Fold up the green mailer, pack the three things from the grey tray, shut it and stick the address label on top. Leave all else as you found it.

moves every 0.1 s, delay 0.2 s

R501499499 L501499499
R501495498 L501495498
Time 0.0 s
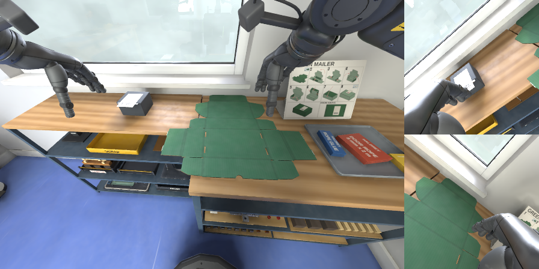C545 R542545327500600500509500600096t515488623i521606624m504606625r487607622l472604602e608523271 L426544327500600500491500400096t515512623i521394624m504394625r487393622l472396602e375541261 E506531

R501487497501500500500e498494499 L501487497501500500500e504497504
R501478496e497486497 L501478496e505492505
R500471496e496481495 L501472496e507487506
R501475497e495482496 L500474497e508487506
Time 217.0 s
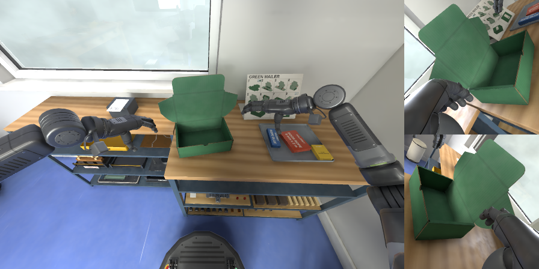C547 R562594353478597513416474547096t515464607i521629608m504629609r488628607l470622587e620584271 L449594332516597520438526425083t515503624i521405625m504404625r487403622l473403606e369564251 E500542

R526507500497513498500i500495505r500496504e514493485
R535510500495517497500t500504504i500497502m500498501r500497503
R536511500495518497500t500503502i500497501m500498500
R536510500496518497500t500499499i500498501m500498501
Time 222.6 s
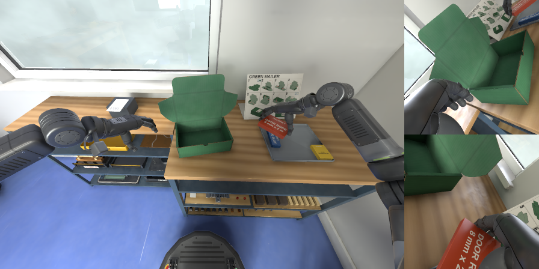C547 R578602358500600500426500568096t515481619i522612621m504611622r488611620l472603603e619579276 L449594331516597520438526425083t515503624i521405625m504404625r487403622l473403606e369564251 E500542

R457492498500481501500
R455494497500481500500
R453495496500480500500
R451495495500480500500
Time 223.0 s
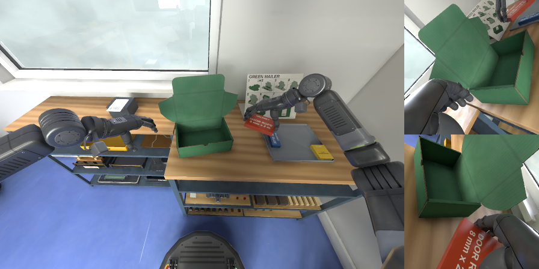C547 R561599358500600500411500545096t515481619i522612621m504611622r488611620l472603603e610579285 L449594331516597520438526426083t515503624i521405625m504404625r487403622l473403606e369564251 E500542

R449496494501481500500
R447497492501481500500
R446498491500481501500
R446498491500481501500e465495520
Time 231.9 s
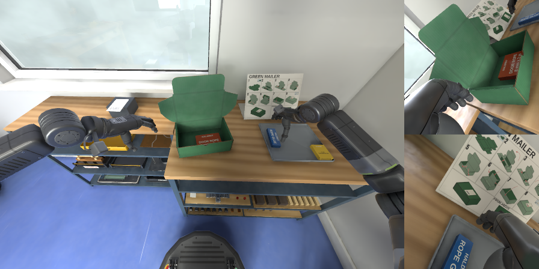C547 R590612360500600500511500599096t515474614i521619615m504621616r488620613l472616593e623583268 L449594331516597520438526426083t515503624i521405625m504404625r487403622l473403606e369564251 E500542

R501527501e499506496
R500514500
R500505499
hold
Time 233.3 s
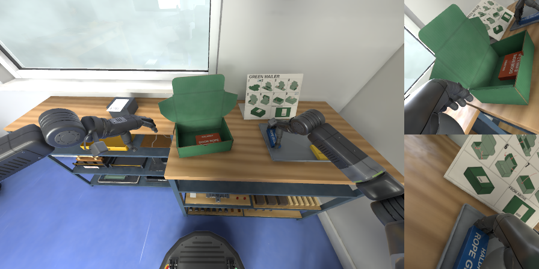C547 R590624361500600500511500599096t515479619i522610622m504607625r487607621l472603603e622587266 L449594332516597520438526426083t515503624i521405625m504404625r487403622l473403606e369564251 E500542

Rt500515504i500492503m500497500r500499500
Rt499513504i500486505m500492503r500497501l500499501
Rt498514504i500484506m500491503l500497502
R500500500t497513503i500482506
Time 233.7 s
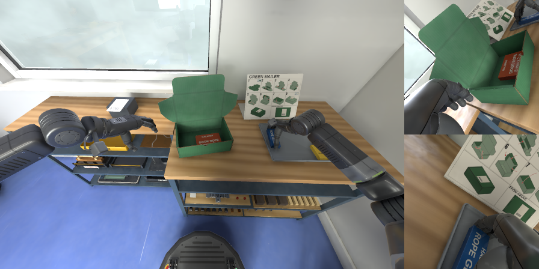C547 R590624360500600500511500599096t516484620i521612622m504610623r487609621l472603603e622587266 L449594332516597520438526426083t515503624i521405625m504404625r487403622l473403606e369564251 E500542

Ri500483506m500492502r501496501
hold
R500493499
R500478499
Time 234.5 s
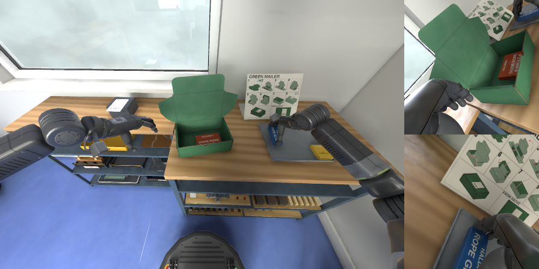C547 R589615360500600500507500600096t515483621i522611622m504609625r487607621l472600605e623583267 L449594331516597520438526425083t515503624i521405625m504404625r487403622l473403606e369564251 E500542

R484484499500481500500
R484487499500481500500
R484489499500480500500
R484490499500481500500t497514503m500494501
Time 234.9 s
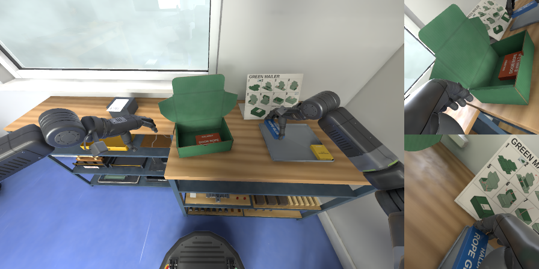C547 R582606360500600500477500597096t515483621i522611622m504609625r487607621l472600605e622581270 L449594331516597520438526425083t515503624i521405625m504404625r487403622l473403606e369564251 E500542

R484491499500481500500
R483492498500481500500
R482492498500481501500
R481492498500481501500
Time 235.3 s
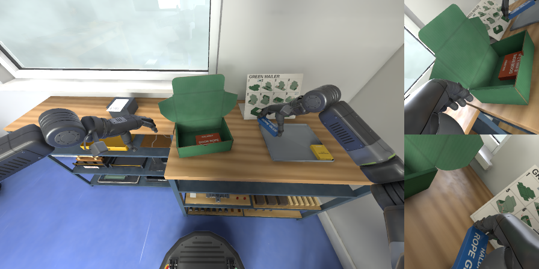C547 R576603360500600500454500589096t514483621i522611622m504609625r487608621l472600605e620580274 L449594331516597520438526425083t515503624i521405625m504404625r487403622l473403606e369564251 E500542

R479492498500481500500
R478493497500481500500
R476493497500481500500t500514503i499485505r502496501
R474493497500481500500
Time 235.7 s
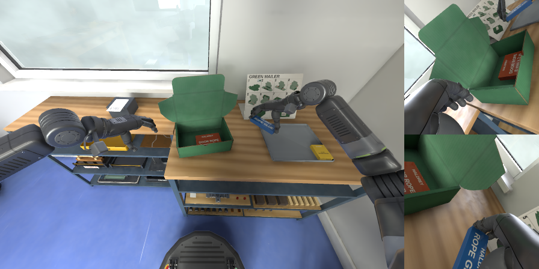C547 R568601360500600500432500573096t514483621i522611622m504609625r487608621l472600605e616580279 L449594331516597520438526425083t515503624i521405625m504404625r487403622l473403606e369564251 E500542

R472494496500481500500
R470495495500481500500
R467495495500481500500
R464496495500481500500
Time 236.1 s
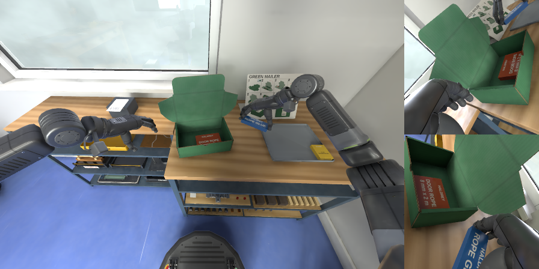C547 R557598358500600500415500552096t514483621i522611622m504609625r488608621l472600605e610579285 L449594331516597520438526425083t515503624i521405625m504404625r487403622l473403606e369564251 E500542

R461497494500480501500
R458497493500481501500
R455498492500481500500e473496519
R453498492500481500500e470494519
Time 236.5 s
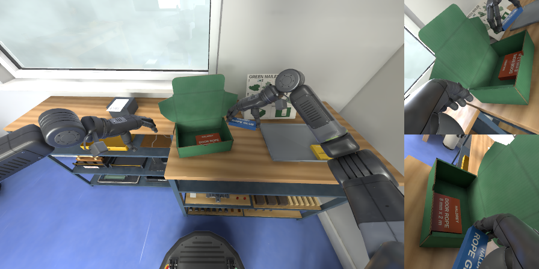C547 R542597356500600500404500526096t515483621i522611622m504609625r488608621l472600605e600579293 L449594331516597520438526425083t515503624i521405625m504404625r487403622l473403606e370564251 E500542

R453499492500481500500
R454498492501482500500
R459499492500483500500
R467498494500487501500t500514503i498485505r501495502
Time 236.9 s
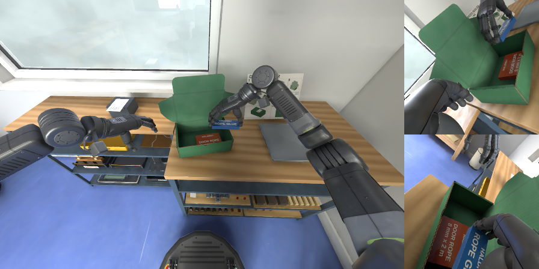C547 R522597353500600500400500499096t515483621i522611622m504609625r488608621l472600605e587577300 L449594331516597520438526426083t515503624i521405625m504404625r487403622l473403606e370563250 E500542

R479499496500491501500
R492499498
R499499499
hold
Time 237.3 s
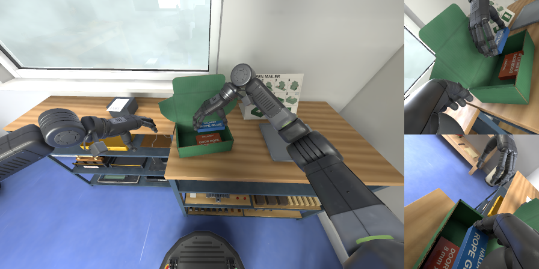C547 R510597352500600500402500482096t516483621i521611622m504609625r487607622l472600605e578576303 L449594331516597520438526425083t515503624i521405625m504404625r487403622l473403606e370563250 E500542

hold
R501517499t498514503i499485505r502495501
R501535499
R501545499
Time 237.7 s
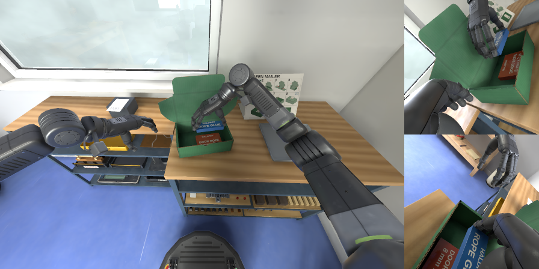C547 R510597352500600500402500482096t516483621i521611622m504609625r487607622l472600605e578577303 L449594331516597520438526426083t515503624i521405625m504404625r487403622l473403606e370563251 E500542

R501540499
R501533499
R501524499t497514502m499495500
R501512499
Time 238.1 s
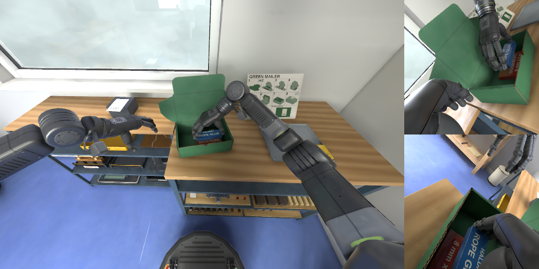C547 R510615351500600500402500483096t516483621i521611622m504608625r488607622l472600605e578585299 L449594331516597520438526425083t515503624i521405625m504404625r487403622l473403606e370563250 E500542

hold
hold
hold
hold
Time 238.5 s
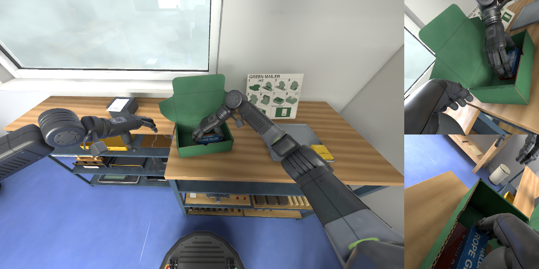C547 R510620352499600500402499483096t515484620i521611622m504609624r487607622l472600605e578587299 L449594331516597520438526426083t515503624i521405625m504404625r487403622l473403606e370563251 E500542

Rt497513503r502493502
R502500499
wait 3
Rt499507502i500493503m500497501r501497501
Rt500500499i500501500m500499500r500499500
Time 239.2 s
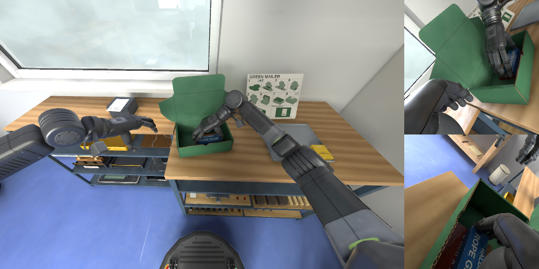C547 R510620352499600500402499483096t514482620i521611622m504609624r487607622l472600605e578587299 L449594331516597520438526425083t515503624i521405625m504404625r487403622l473403606e370564251 E500542

Rt500499499m500501499r500501499l500501500
Rt500498499i500502499m500502499r500502499l500502499
Rt500498499i500504498m500503498r500503499l500502499
Rt500498499i500506497m500503498r500503499l500503498
Rt500496497i500507494m500506496r500508495l500506496
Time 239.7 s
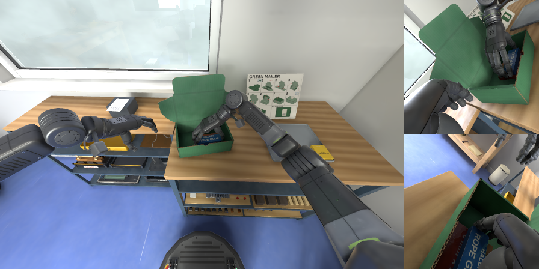C547 R510620352499600500402499483096t514480619i522613621m504611623r487609621l472601604e578587299 L449594331516597520438526426083t515503624i521405625m504404625r487403622l473403606e370564251 E500542

Rt498498499l500510493
Rt501499499i500501498l500511492
Ri500499500
R501492499t502501500i499498502l499506496
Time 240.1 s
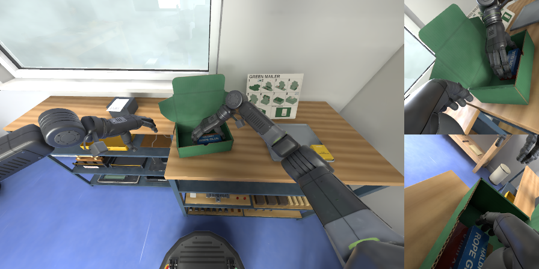C547 R511620352500600500402500483096t513477617i522619616m504616619r487617616l473607600e578587299 L449594331516597520438526426083t515503624i521405625m504404625r487403622l473403606e370563251 E500542

R501482499l499506496
R501469500i500499501l499503497
R501460500i500499500l499502498
R500465499e501481508
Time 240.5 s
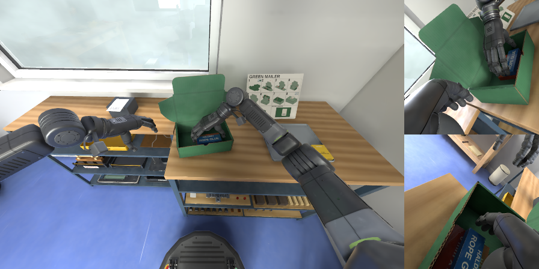C547 R511613352500600500402500483096t515478617i521617618m504617619r487617616l472613596e579584300 L449594331516597520438526426083t515503624i521405625m504404625r487403622l473403606e370563250 E500542

R500481498e501488505
R501494499
hold
hold
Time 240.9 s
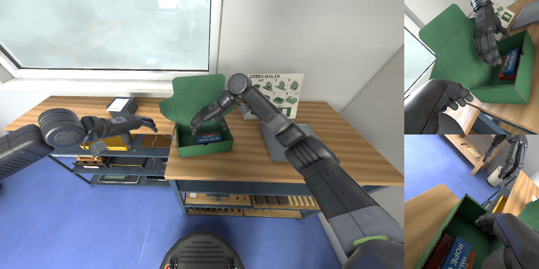C547 R510604352500600500402500483096t515478617i521616618m504617619r487617616l472614595e579579302 L449594331516597520438526425083t515503624i521405625m504404625r487403622l473403606e370563251 E500542

hold
Rt500500501i500499501m500499500
Rt500503503i500495504m500497502r500498501l500500501
Rt502508505i500492505m500493504r500495503l500497503
Rt500509505i500491505m500491505r500492505l500494505
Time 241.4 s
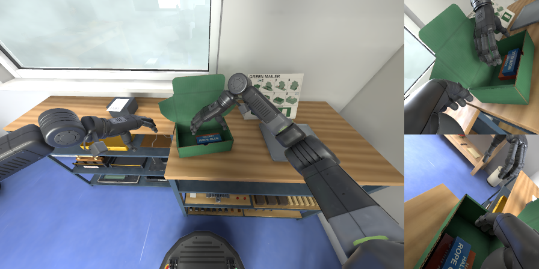C547 R510604352500600500402500483096t515478618i521615619m504616620r487617616l471614595e579579302 L449594331516597520438526426083t515503624i521405625m504404625r487403622l473403606e370563251 E500542

Rt500507503m500493504r500492504l500492506
Rr500494503
Rl501496503
hold
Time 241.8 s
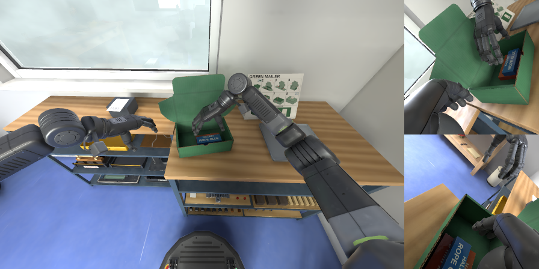C547 R510604352500600500402500483096t515487623i521607624m504607625r487608621l471606601e579579302 L449594331516597520438526426083t515503624i521405625m504404625r487403622l473403606e370563251 E500542

R505499499500501500500t500505501i500497501m500496500r500497500l500497502
R522498502500508500500i500495501m500494500r500495500l500497502
R541497505500515500500t500504501r500495500
R552497507500519500500
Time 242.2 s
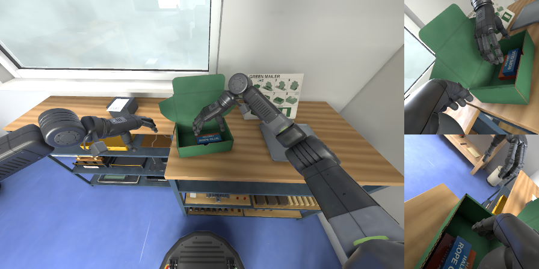C547 R513604352500600500401500486096t515491624i521603625m504603625r487604622l472603603e582580301 L449594331516597520438526425083t515503624i521405625m504404625r487403622l473403606e370563250 E500542

R553497506500520500500
R553496506500520500500
R552497506500519500500
R551497505500519500500
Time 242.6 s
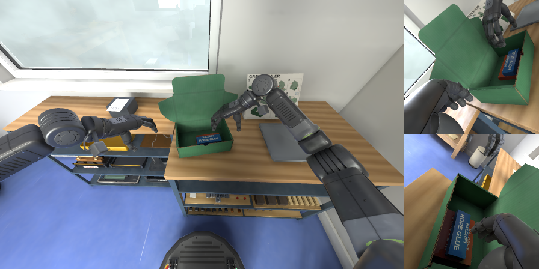C547 R534603355500600500401500514094t515492624i521601625m504601625r487602622l472601604e597581294 L449594331516597520438526426083t515503624i521405625m504404625r487403622l473403606e369563251 E500542

R550498502500519500500
R550499500500520500500
R550500498500520500500
R549501496500519500500e529495473
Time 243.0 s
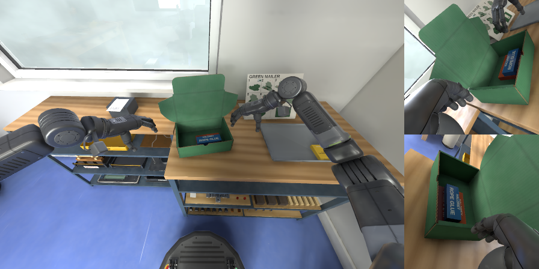C547 R555603357500600500409500541094t515492624i521601625m504601625r487602622l472601604e610581284 L449594331516597520438526426083t515503624i521405625m504404625r487403622l473403606e370563250 E500542

R548501494500519499500
R547502492500519499500
R547502490500520500500
R546503489500520500500
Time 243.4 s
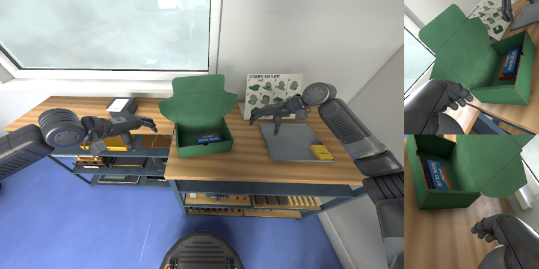C547 R575604355500600500424500565094t515492624i521601625m504601625r487602622l472601604e621580273 L449594331516597520438526426083t515503624i521405625m504404625r487403622l473403606e369564251 E500542

R546503487500520500500
R545504486500519500500
R546504485500519500500
R545504485500519500500
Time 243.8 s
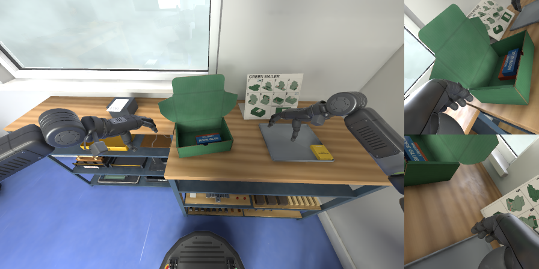C547 R594606350500600500445500584094t515492624i521601625m504601625r487602622l472601604e630577259 L449594331516597520438526426083t515503624i521405625m504404625r487403622l473403606e369564251 E500542

R545504485500520499500
R545504485500520499500
R545504485500519500500
R545504486500519500500
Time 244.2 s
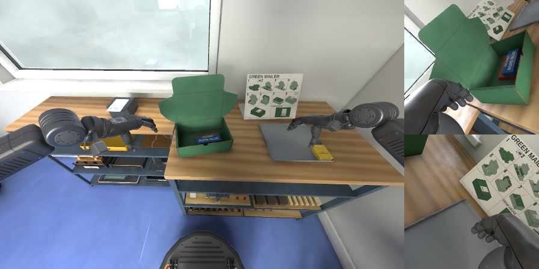C547 R613608345500600500470500596094t515492624i521601625m504601625r487602622l472601604e636570247 L449594332516597520438526426083t515503624i521405625m504404625r487403622l473403606e369564251 E500542

R543504486500519500500
R536503488500516500500
R527502491500512500500
R515501495
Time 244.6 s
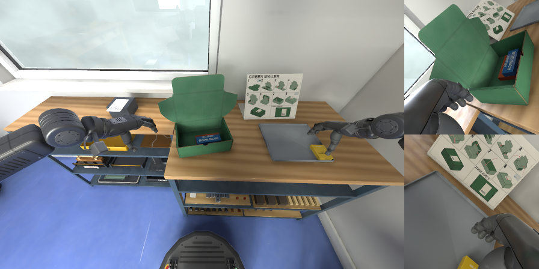C547 R630610339499600500496500600094t515492624i521601625m504601625r487602622l472601604e639561237 L449594332516597520438526426083t515503624i521405625m504404625r487403622l473403606e369564251 E500542

R505500498500502499500
hold
hold
hold
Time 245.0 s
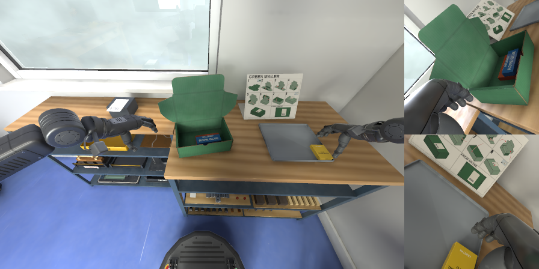C547 R634610338500600500502500600094t515492624i521601625m504601625r487602622l472601604e640558236 L449594332516597520438526426083t515503624i521405625m504404625r487403622l473403606e369564251 E500542

hold
hold
R498499500
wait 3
R501512503
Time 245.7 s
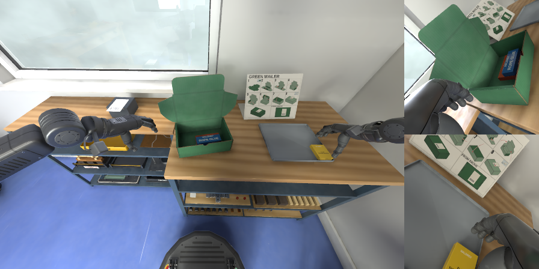C547 R634610338500600500501500600094t515492624i521601625m504601625r487602622l472601604e640559236 L449594332516597520438526426083t515503624i521405625m504404625r487403622l473403606e369564251 E500542

R503525506
R503527506
R503519505
R502510507
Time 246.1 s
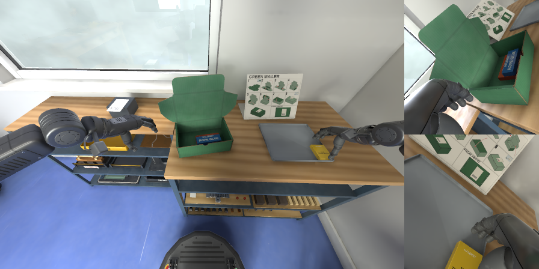C547 R635619340500600500501500600094t515492624i521601625m504601625r487602622l472601604e639563238 L449594331516597520438526426083t515503624i521405625m504404625r487403622l473403606e369564251 E500542

R500504510
R499501513
R499503513
R499505509
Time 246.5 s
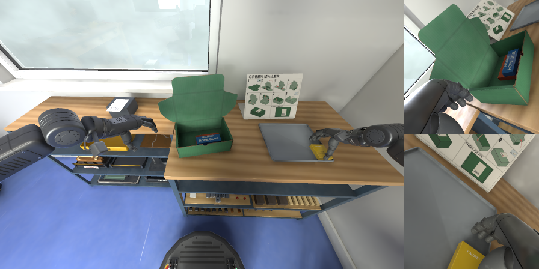C547 R635621344500600500501500600094t515492624i521601625m504601625r487602622l472601604e637569242 L449594332516597520438526426083t515503624i521405625m504404625r487403622l473403606e369564251 E500542

R500507503
hold
hold
hold
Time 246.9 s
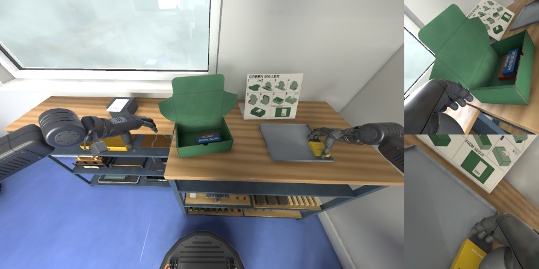C547 R635624346500600500501500600094t515492624i521601625m504601625r487602622l472601604e636572244 L449594331516597520438526426083t515503624i521405625m504404625r487403622l473403606e369564251 E500542

R499499500t500505500i500496500m500497500r500497500l500498501
Rt500510500i500490500m500491500r500492500l500494503
Rt500513500i500487500m500487500r500488500l500491504
Rt500513500i500487500m500487500r500488500l500492504
Rt500507500i500494500m500488500r500488500l501490503
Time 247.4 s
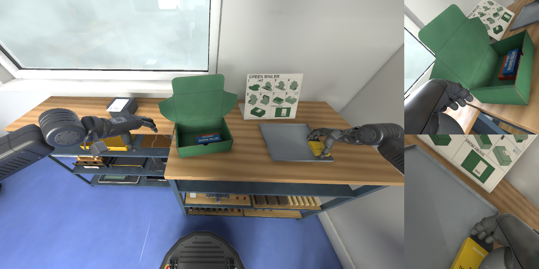C547 R635624346500600500501500600081t515499624i521594625m504595625r487596622l472598606e636572244 L449594332516597520438526426083t515503624i521405625m504404625r487403622l473403606e369564251 E500542

Rt500507500i500497500m500501500r500496500l501495501
Rt500516501i500495501m500502500l500498500
Rt500522500i500492501m500501500r500499500
Rt500520500m500498500
